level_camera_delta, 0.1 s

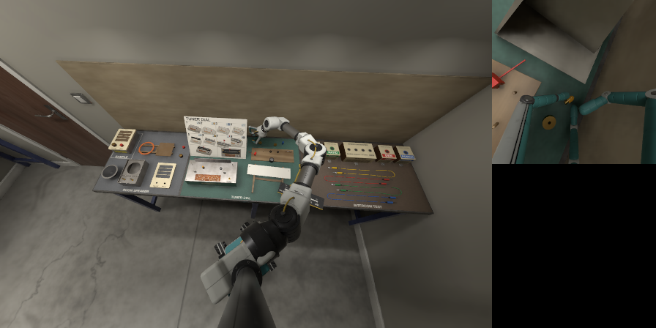R 53 1057 774, -36 90 25, 13 -21 97, 21, tips 0 -17 200, 14 8 146, -16 9 199. Base. Head -35 62. Camera 1080, 0 89 46, 100 0 0

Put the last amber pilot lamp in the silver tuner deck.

R499507499500500500501i500500501m500500500 B500500500 E501500
